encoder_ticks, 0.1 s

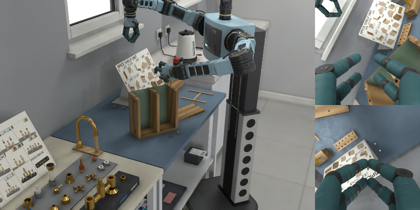R joints 115 63 -98 95 -77 102 -156, 475 -329 1269, 0 0 -100, 99 17 0, 0, tips 19 -6 130, 19 7 130, -19 7 131, -19 -7 131. L joints 98 64 -119 125 -10 16 121, 416 27 1190, 18 -93 -32, -63 14 -76, 20, tips 19 18 131, 19 -18 131, -19 -18 131, -19 18 131. Torso joints 871. Base. Camera 1009 1743 1869, -29 -86 -43, -95 32 0
3355,2760,928,3130,1167,3213,268,0,19,-6,130,19,7,130,-19,7,131,-19,-7,131,3167,2774,698,3471,1939,2228,3424,20,19,18,131,19,-18,131,-19,-18,131,-19,18,131,871,0,0,2048

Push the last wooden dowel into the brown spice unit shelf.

3355,2760,928,3130,1167,3213,268,0,19,-4,130,19,4,129,-19,3,129,-19,-3,129,3004,2762,789,3430,2080,2237,3424,20,19,17,131,19,-18,131,-19,-18,131,-19,18,131,871,0,0,2048
